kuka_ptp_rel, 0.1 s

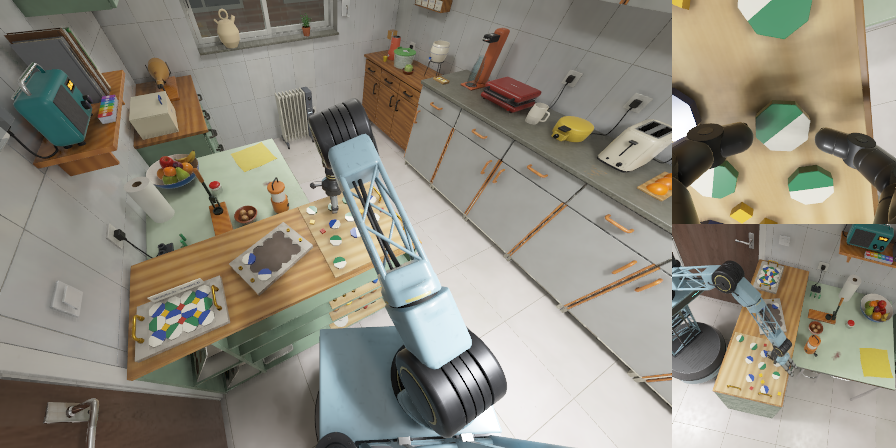R joints -24 59 -17 81 22 43 -6, 821 182 35, 0 0 -100, 100 9 0, 53, tips 0 -39 161, 30 122 159, 0 37 164, -30 125 157. Torso joints 623. Base. Camera 15 200 907, 62 -3 -79, -4 -100 0

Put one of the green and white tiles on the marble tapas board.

PTP_REL {A1 0.01, A2 0.23, A3 0.05, A4 -0.14, A5 0.02, A6 -0.11, A7 0.04}
GRIP(52.7)
